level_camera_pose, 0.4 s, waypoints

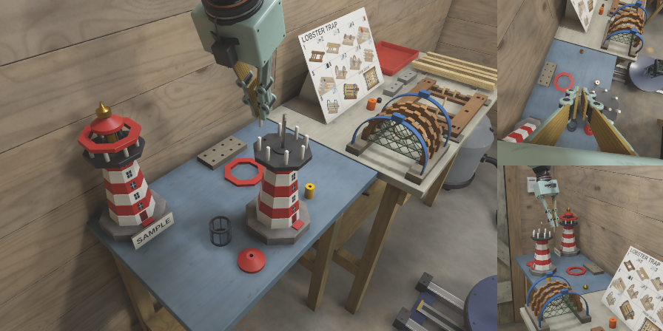R 25 374 638, 20 92 33, 83 2 -55, 6. Camera 664, 0 64 77, 100 0 0
R506594410520592533583502445006

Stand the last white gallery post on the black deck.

R508595404526592529575500433000
